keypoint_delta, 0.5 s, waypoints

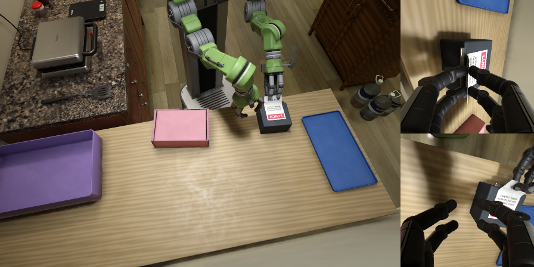R 160 760 472, 25 96 10, 89 -27 36, 30, tips 18 -23 146, 18 23 147, -18 23 147, -18 -23 146. L 279 797 556, 6 64 -76, 5 -76 -64, 0, tips 18 8 146, 18 -7 147, -18 -7 147, -18 8 147. Base. Camera 897, -4 90 43, 100 4 0

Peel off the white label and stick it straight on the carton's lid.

R500500500496501498504499502t500500500i500500499m500500499r500500500 L500476494501507505501506506t500497499i500507496m500508496r500491496 B500500500
